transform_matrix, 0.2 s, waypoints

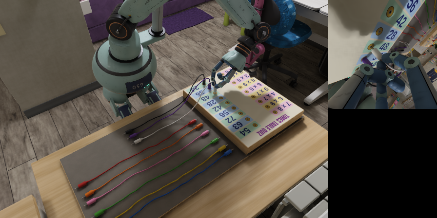R 383 179 91, 1 -74 -67, 2 -67 74, 14, tips 0 28 101, 8 3 144, -8 2 144. Base. Camera 948 -387 780, -61 34 -72, 54 84 -7
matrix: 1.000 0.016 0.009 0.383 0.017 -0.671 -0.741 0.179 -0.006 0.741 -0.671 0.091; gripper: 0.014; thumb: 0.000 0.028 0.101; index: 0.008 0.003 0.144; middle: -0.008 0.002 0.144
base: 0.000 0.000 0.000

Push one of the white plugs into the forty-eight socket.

matrix: 1.000 0.017 0.008 0.384 0.018 -0.672 -0.740 0.179 -0.007 0.740 -0.672 0.089; gripper: 0.000; index: -0.005 0.000 0.137; middle: 0.005 0.001 0.137
